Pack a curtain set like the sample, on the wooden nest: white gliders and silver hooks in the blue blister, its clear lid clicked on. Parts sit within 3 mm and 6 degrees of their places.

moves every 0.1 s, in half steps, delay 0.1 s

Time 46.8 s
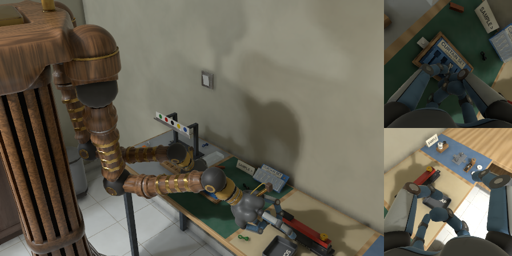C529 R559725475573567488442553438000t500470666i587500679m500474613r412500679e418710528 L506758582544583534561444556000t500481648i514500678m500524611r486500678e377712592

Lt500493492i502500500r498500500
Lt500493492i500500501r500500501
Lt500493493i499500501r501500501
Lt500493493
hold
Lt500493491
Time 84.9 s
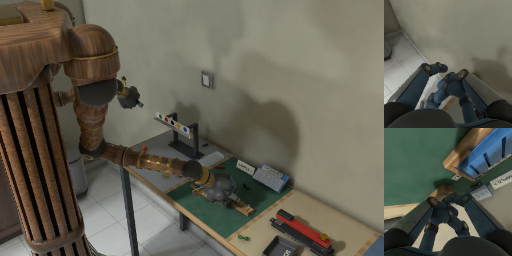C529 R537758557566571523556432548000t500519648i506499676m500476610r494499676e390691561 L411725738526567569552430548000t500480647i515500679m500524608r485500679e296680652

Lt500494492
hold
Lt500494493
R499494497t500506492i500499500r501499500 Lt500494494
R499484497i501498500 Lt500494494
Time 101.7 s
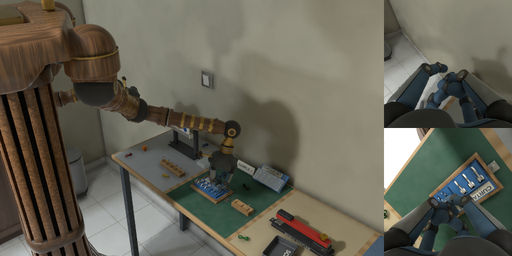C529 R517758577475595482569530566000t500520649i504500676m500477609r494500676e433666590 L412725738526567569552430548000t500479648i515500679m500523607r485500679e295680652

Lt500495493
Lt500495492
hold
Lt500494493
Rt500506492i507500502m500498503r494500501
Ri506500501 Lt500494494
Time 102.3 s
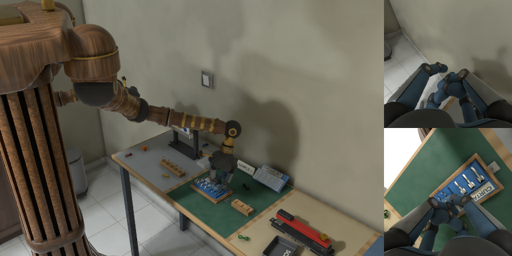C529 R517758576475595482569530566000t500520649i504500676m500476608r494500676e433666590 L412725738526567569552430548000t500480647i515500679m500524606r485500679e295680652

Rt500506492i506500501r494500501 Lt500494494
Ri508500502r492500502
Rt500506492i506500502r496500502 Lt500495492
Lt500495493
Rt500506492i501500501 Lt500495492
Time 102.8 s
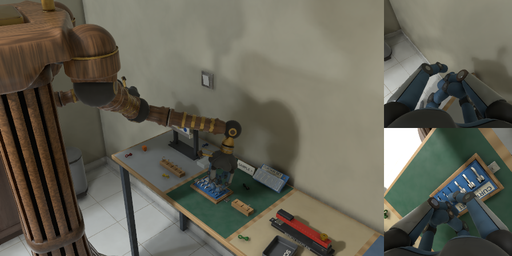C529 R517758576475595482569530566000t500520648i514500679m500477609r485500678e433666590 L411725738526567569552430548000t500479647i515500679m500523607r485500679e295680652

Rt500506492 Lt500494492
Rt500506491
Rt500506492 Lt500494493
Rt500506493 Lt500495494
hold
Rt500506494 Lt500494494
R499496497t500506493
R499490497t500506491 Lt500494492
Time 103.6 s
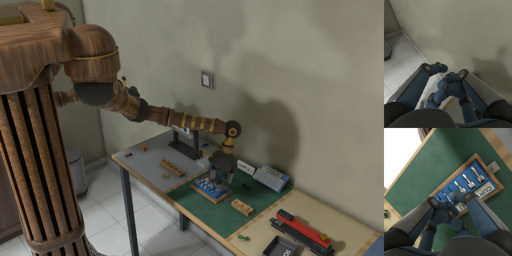C529 R517758576475595482569530566000t500520648i515500679m500477609r485500678e433666590 L411725738526567569552430548000t500480647i515500679m500523607r485500679e295680652

R500482496t500506492 Lt500495493
R504470491503500495500t500506492 Lt500495493
R509466482509500489500t500506491 Lt500495492
R518470464518502479500t500506491e472494506
R525476447527502470500t500506492 Lt500494493
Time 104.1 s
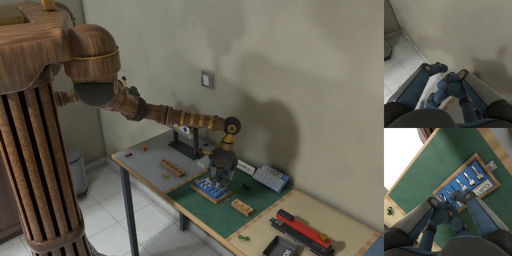C529 R519751574481597487571522567000t500520646i515500679m500476608r485500678e429664592 L412725738526567569552430548000t500479646i515500679m500524606r485500679e295680652

R528482437533502464500t500506494
R534488432533502459500 Lt500494494
R536488433533502459500t500506494 Lt500494494
R534490432533502459500e494528480
R536492433536502459500t500506491 Lt500495492
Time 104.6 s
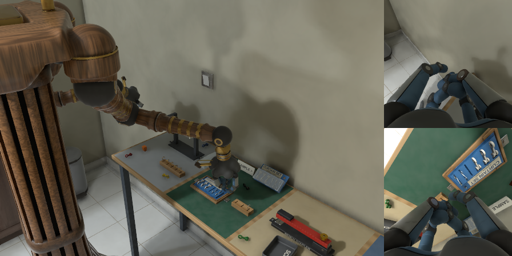C529 R529747558517597518572475565000t500520648i515500679m500477609r485500678e423671587 L411725737526567569552430548000t500479647i515500679m500523607r485500679e295680652

R536494433536504459500t500506492 Lt500495493
R534500432535504461500t500506492 Lt500495493
R533508438531502463500t500506491 Lt500494492
R531520456527500470500t500506492e523534465
R526528474520502477500 Lt500494493
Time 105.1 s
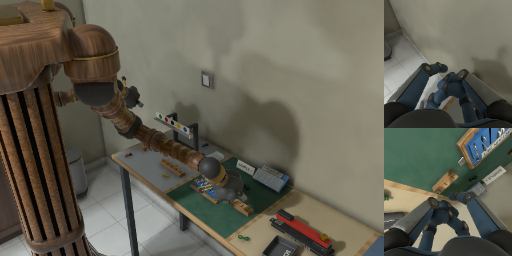C529 R540746542550575544556433550000t500520646i515500679m500476608r485500678e428682577 L411725737526567569552430548000t500479646i515500679m500524606r485500679e295680652

R518526490512502489500t500506494 Lm500501504
R509518501505500496500 Lt500495494
R503510502t500506494 Lt500495494
hold
Rt500506491 Lt500494492
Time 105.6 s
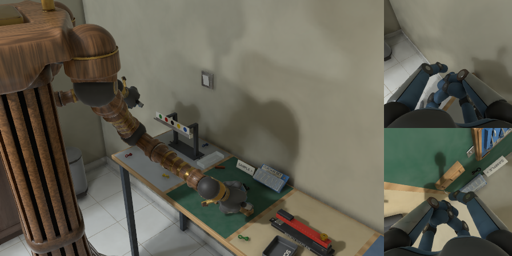C529 R544751540556567549550426544000t500520648i515500679m500477608r485500678e430684575 L411725738526567569552430548000t500480647i515500679m500523607r485500679e295680652

Rt500506492 Lt500495492
Rt500506492
Rt500506491 Lt500495492
Rt500506492
Lt500494493
R501502498 Lt500494494
R505510503t500506494 Lt500494495
R512520508t500506494
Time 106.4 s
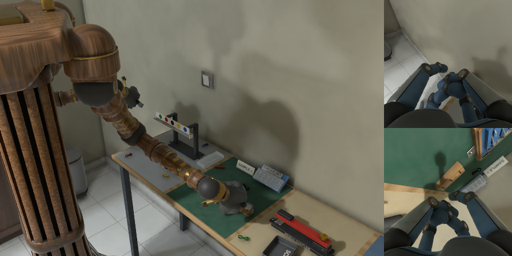C529 R545752541556567549550426544000t500520647i515500679m500476608r485500678e430684574 L411725738526567569552430548000t500479647i515500679m500524606r485500679e295680652

R515528510 Lt500495495
R515528510t500506491 Lt500494494
R512520508t500506492 Lt500495492
R507512504 Lt500495493
Rt500506491 Lt500495493
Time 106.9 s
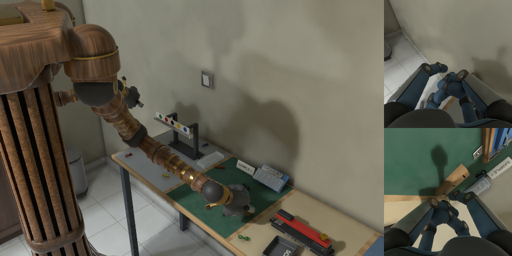C529 R548758544556567549550426544000t500520647i515500679m500476608r485500678e431686573 L412725738526567569552430548000t500479647i515500679m500523607r485500679e295680652

Rt500506492 Lt500495492
hold
Rt500506494 Lt500495493
hold
Rt500506494i497500499r506500499 Lt500494495
Ri491500497r507500499
Rt500506492r507500498 Lt500494494
Ri493500497r506500498 Lt500495492
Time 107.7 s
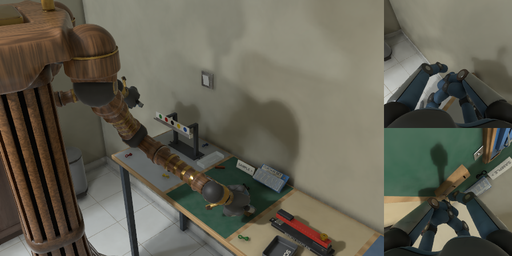C529 R548758544556567549550426544000t500520648i510500678m500477608r490500678e431685573 L411725738526567569552430548000t500479647i515500679m500523607r485500679e295680652

Rr504500498 Lt500495493
Rt500506491r503500498 Lt500495493
Rt500506492i497500498r505500497 Lt500495492
Ri495500497r506501496 Lt500495492
Rt500506493i494499496r507501496 Lt500495493
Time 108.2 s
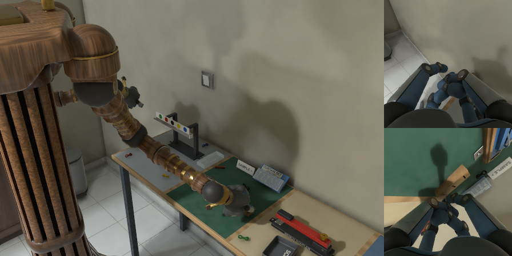C529 R548758544556567549550426544000t500520646i506500676m500476608r493500676e431685573 L411725738526567569552430548000t500479646i515500679m500524606r485500679e295680652

Rt500506494i493499496r508501496
Rt500506494r508501495 Lt500494495
Ri492499495r508500495
Lt500494494
Lt500495492
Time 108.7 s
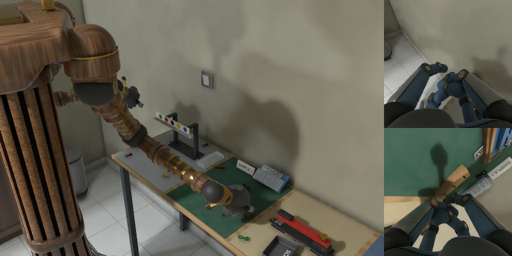C529 R548758544556567549550426544000t500520648i506500676m500477608r495500675e431685573 L411725738526567569552430548000t500479647i515500679m500523607r485500679e295680652

R499494497 Lt500495493
R499486497 Lt500495493
R498472499e503488514 Lt500495492
R496460502499500502500 Lt500495492
R484458518491500511500 Lt500495493
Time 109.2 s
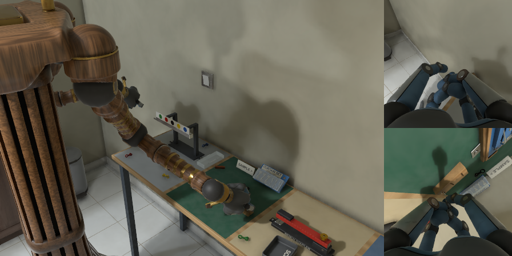C529 R548754544556567549551426544000t500520648i506500676m500476608r495500675e431683575 L411725738526567569552430548000t500479646i515500679m500524606r485500679e295680652

R467462536483500520500
R470474533486500517500 Lt500494495
R485490512 Lt500494495
hold
Lt500495492
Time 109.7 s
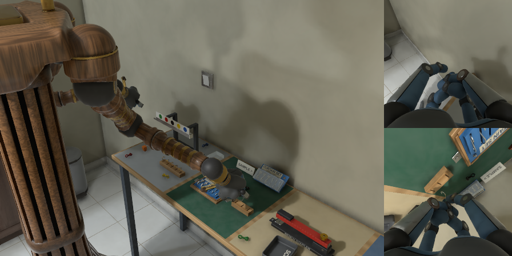C529 R542747550548577542558436550000t500520648i506499676m500477608r495500675e427678581 L411725738526567569552430548000t500479647i515500679m500523607r485500679e295680652

R499500497 Lt500495493
Lt500495493
Lt500495492
R498498499 Lt500495492
Lt500495493
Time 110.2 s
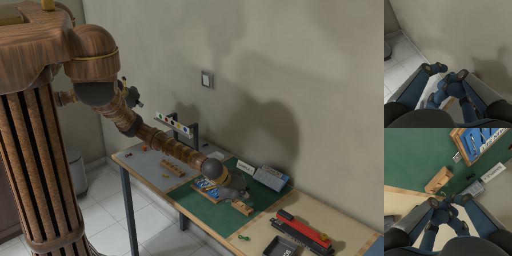C529 R542747550548577542558436550000t500520648i506499676m500476608r495500675e427678581 L411725738526567569552430548000t500479646i515500679m500524606r485500679e295680652

hold
Lt500494495
hold
R490498508495500504500 Lt500494494
R464492538483500520500e473458538 Lt500495492
R441488567471500534500e462432556 Lt500495493
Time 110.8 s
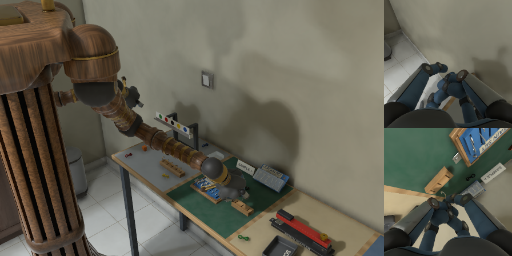C529 R541747552545580539560440553000t500520648i506499676m500477608r495500675e424674585 L412725737526567569552430548000t500479647i515500679m500523606r485500679e295680652

R433488578466500538500e457426556 Lt500495493
R430492579465502539500e464430548 Lt500495492
R431498577465502539500e474434540 Lt500495493
R435504575465500539500e487444532
R449514560472500532500e497466519
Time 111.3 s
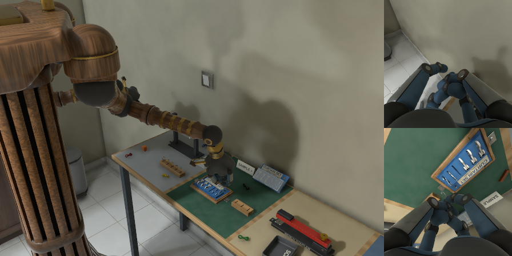C529 R521747573513598511575483564000t500520649i506499676m500476608r495500675e415656597 L411725738526567569552430548000t500479646i515500679m500524606r485500679e296680652

R463524543480500523500e506486509 Lt500495495
R479526522489500514500e508498503
R491522506e506504499 Lt500494494
Lt500494492
R498502499 Lt500495492
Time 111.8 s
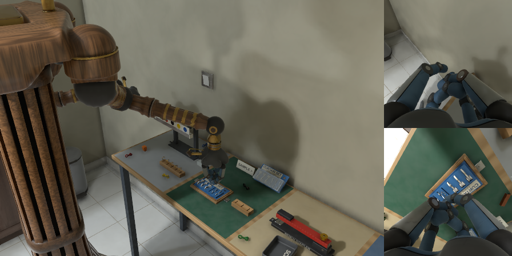C529 R514753580498600498576503565000t500520648i506499676m500477608r495500675e416655598 L412725738526567569552430548000t500479647i515500679m500523606r485500679e295680652

hold
Lt500495492
hold
Lt500495494
hold
Lt500495495
hold
